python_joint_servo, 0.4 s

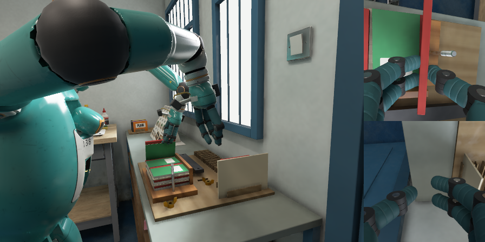R joints 83 71 -59 108 85 -89 -37, 494 -244 264, 26 0 -96, -4 100 -1, 15, tips 0 -17 145, 12 16 147, -12 16 147. L joints 122 34 -130 82 -41 77 139, 431 152 177, -35 24 -91, -7 96 27, 3, tips 0 10 145, 12 -10 146, -12 -10 146. Torso joints 485. Base. Camera 285 -734 392, 24 96 -15, 97 -25 -4
right.servo_j([1.451, 1.231, -1.028, 1.881, 1.486, -1.550, -0.643])
right.gripper.move(0.015)
right.move_thumb(0.000, -0.017, 0.145)
right.move_index(0.012, 0.016, 0.147)
right.move_middle(-0.012, 0.016, 0.147)
left.servo_j([2.130, 0.590, -2.264, 1.428, -0.715, 1.337, 2.433])
left.gripper.move(0.003)
left.move_thumb(0.000, 0.010, 0.145)
left.move_index(0.012, -0.010, 0.146)
left.move_middle(-0.012, -0.010, 0.146)
torso.move(0.485)
base.move(0.000, 0.000, 0.000)

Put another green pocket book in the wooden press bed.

right.gripper.move(0.016)
right.move_thumb(0.000, -0.017, 0.146)
left.servo_j([2.129, 0.589, -2.264, 1.425, -0.715, 1.337, 2.431])
left.gripper.move(0.011)
left.move_thumb(0.000, 0.015, 0.145)
left.move_index(0.012, -0.015, 0.147)
left.move_middle(-0.012, -0.015, 0.146)
